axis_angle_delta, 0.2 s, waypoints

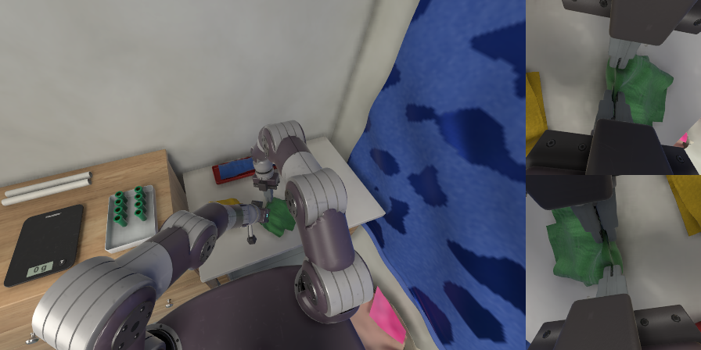R 463 -220 46, -28 -6 -96, 60 77 -22, 2. L 409 -180 40, 33 -50 -80, -62 -75 22, 7. Base. Head -20 52. Camera 13 -27 828, 58 -21 -79, -34 -94 0

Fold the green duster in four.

right position: 0.7 0.9 -0.8; rotation: -0.91 0.40 -0.04 0.9; gripper: 0.0
left position: 0.7 0.9 -0.9; rotation: -0.56 0.83 0.01 1.1; gripper: 0.4
base: 0.0 0.0 0.0
